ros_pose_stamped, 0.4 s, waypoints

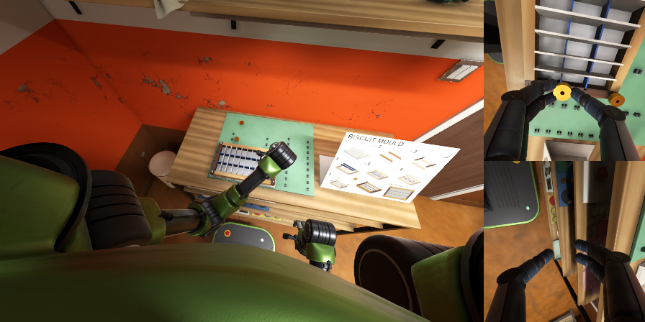R 189 -221 831, 38 0 -93, 93 0 38, 31, tips 0 -25 145, 12 23 147, -12 23 146. L 456 -73 912, 1 0 -100, 100 5 1, 18, tips 0 17 145, 12 -19 146, -12 -18 147. Base. Camera 94 10 1614, 45 8 -89, 18 -98 0
right_pose: {position: {x: 0.1885, y: -0.2215, z: 0.8305}, orientation: {x: 0.694, y: 0.694, z: 0.136, w: 0.137}}
right_gripper: {position: 0.0310}
right_thumb: {thumb_x: 0.0000, thumb_y: -0.0248, thumb_z: 0.1453}
right_index: {index_x: 0.0115, index_y: 0.0233, index_z: 0.1468}
right_middle: {middle_x: -0.0115, middle_y: 0.0234, middle_z: 0.1465}
left_pose: {position: {x: 0.4555, y: -0.0726, z: 0.9122}, orientation: {x: 0.691, y: 0.723, z: 0.003, w: 0.003}}
left_gripper: {position: 0.0184}
left_thumb: {thumb_x: 0.0000, thumb_y: 0.0171, thumb_z: 0.1451}
left_index: {index_x: 0.0115, index_y: -0.0191, index_z: 0.1460}
left_middle: {middle_x: -0.0115, middle_y: -0.0178, middle_z: 0.1467}
base: {forward: 0.0000, left: 0.0000, turn_left: 0.000}

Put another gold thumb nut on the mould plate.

right_pose: {position: {x: 0.1890, y: -0.2217, z: 0.8304}, orientation: {x: 0.694, y: 0.694, z: 0.136, w: 0.137}}
right_gripper: {position: 0.0314}
right_thumb: {thumb_x: 0.0000, thumb_y: -0.0248, thumb_z: 0.1449}
right_index: {index_x: 0.0115, index_y: 0.0235, index_z: 0.1470}
right_middle: {middle_x: -0.0115, middle_y: 0.0239, middle_z: 0.1471}
left_pose: {position: {x: 0.3873, y: -0.1047, z: 0.9001}, orientation: {x: 0.687, y: 0.726, z: -0.002, w: 0.002}}
left_gripper: {position: 0.0042}
left_thumb: {thumb_x: 0.0000, thumb_y: 0.0072, thumb_z: 0.1419}
left_index: {index_x: 0.0115, index_y: -0.0113, index_z: 0.1434}
left_middle: {middle_x: -0.0115, middle_y: -0.0090, middle_z: 0.1437}
base: {forward: 0.0001, left: 0.0004, turn_left: 0.000}
